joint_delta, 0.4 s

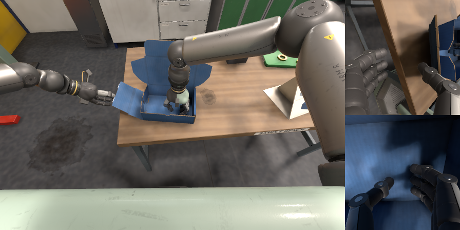R joints 98 10 -117 89 -63 8 -96, 525 -23 21, 1 1 -100, -8 -100 -1, 28, tips 0 -24 145, 23 22 146, 0 21 146, -23 21 146. L joints 99 66 -126 97 -27 24 -154, 568 284 51, 25 -61 -75, -29 -79 55, 54, tips 0 37 145, 23 -35 147, 0 -35 147, -23 -35 147. Torso joints 699. Base. Head -1 58. Camera 122 2 612, 53 -1 -85, -1 -100 0

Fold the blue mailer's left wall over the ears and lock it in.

R487500492500510491499502t500501500i500504502m500504502r500504503 L499482519528538530551501t500500500i500501500m500500500r500500500 T499 B500500500
